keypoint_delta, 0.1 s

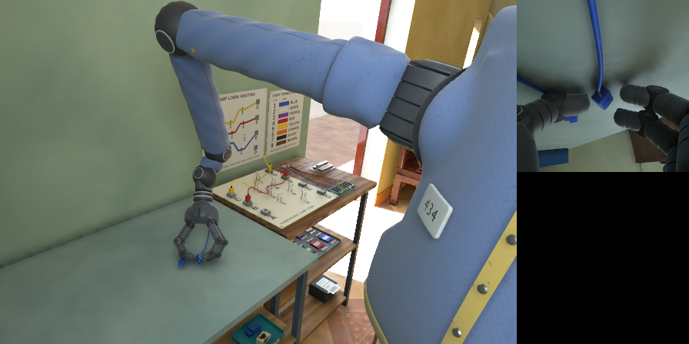R -150 672 873, 1 76 -65, 97 -17 -19, 29, tips 0 -26 159, 15 28 161, -15 24 160. Base. Camera 684, 2 40 92, 100 -5 0

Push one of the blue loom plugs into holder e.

R502502501508498498489501502t500504500i500494500m500496500 B500500500
